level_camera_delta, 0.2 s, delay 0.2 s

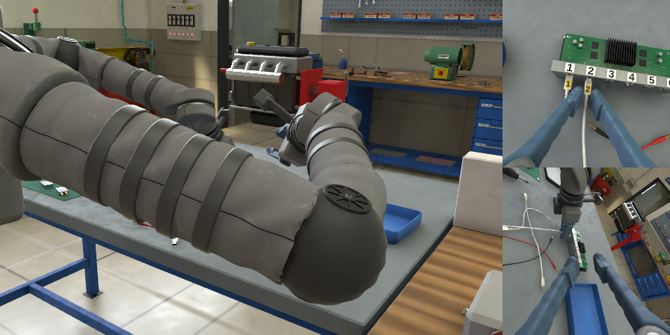R 62 226 944, -22 33 92, 42 -82 39, 24. L -42 394 1177, 30 85 44, 82 2 -58, 9. Camera 1282, 1 28 96, 100 -2 0

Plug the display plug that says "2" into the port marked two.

R501500501 L504499508501500499491
